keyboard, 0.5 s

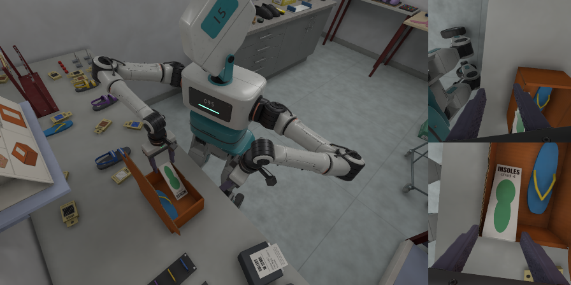R -173 799 539, 1 100 0, -74 1 -67, 75. L 94 713 414, -27 95 16, -54 -1 -84, 50. Base. Camera 1730, 5 76 65, 100 -6 0

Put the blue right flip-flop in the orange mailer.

R> a22 f1 s19
